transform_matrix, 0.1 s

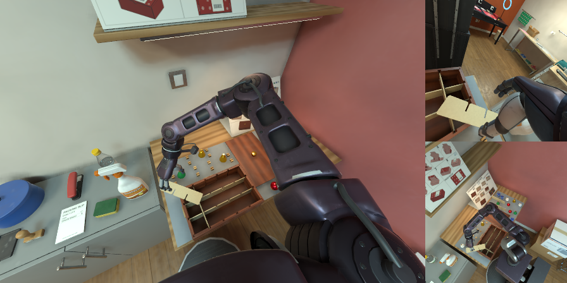R 393 24 196, -4 -14 -99, -58 81 -9, 65, tips 13 0 105, 19 78 105, 5 78 105, -8 34 55, -18 33 50. Base. Head -20 50. Camera 124 -28 706, 60 -22 -77, -34 -94 0
matrix: -0.813 -0.581 -0.037 0.393 -0.572 0.808 -0.142 0.024 0.112 -0.094 -0.989 0.196; gripper: 0.065; thumb: 0.013 0.000 0.105; index: 0.019 0.078 0.105; middle: 0.005 0.078 0.105; ring: -0.008 0.034 0.055; little: -0.018 0.033 0.050
base: 0.000 0.000 0.000
head: -0.350 0.874

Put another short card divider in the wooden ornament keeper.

matrix: -0.931 -0.359 -0.068 0.399 -0.334 0.911 -0.244 0.025 0.150 -0.205 -0.967 0.190; gripper: 0.044; thumb: 0.013 0.012 0.105; index: 0.019 0.066 0.105; middle: 0.005 0.066 0.105; little: -0.018 0.033 0.049
